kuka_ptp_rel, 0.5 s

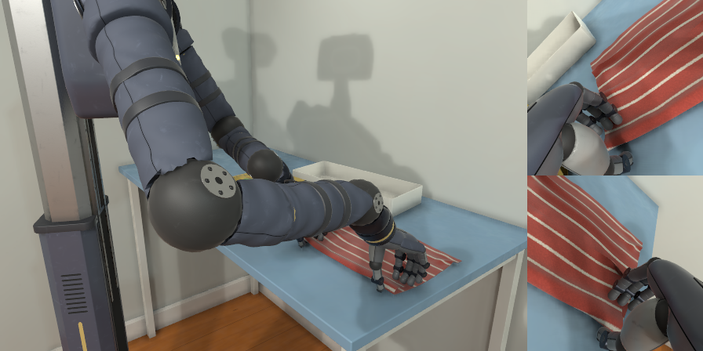R joints 19 47 -49 97 34 -38 19, 498 -221 16, 5 2 -100, 90 44 5, 36, tips 15 21 124, 21 72 125, 4 73 125, -12 72 121, -27 74 110. L joints 29 7 -82 93 -9 -102 104, 396 -25 16, 4 2 -100, -89 -45 -5, 36, tips 15 -22 124, 21 -72 125, 4 -73 125, -13 -72 122, -28 -74 110. Torso joints 804. Base. Camera 173 -854 442, 13 94 -30, 99 -15 -2

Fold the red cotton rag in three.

R: PTP_REL {A1 0.41, A2 -0.47, A3 -0.03, A4 -0.19, A5 -0.09, A6 -0.39, A7 -0.03}
R: GRIP(0.2)
R: SET_thumb({thumb_x 1.4, thumb_y 22.9, thumb_z -5.9})
R: SET_index({index_x 0.0, index_y -14.2, index_z -2.7})
R: SET_middle({middle_x 0.1, middle_y -8.7, middle_z -1.2})
R: SET_ring({ring_x 0.0, ring_y -2.8, ring_z 0.0})
R: SET_little({little_x -0.1, little_y -3.9, little_z 0.0})
L: PTP_REL {A1 0.16, A2 0.21, A3 0.23, A4 0.06, A5 0.07, A6 0.17, A7 -0.22}
L: GRIP(4.6)
L: SET_thumb({thumb_x 1.2, thumb_y -19.8, thumb_z -4.6})
L: SET_index({index_x 0.0, index_y 11.0, index_z -2.2})
L: SET_middle({middle_x 0.0, middle_y 7.1, middle_z -1.3})
L: SET_ring({ring_x 0.0, ring_y 2.4, ring_z 0.0})
L: SET_little({little_x -0.1, little_y 2.8, little_z 0.0})
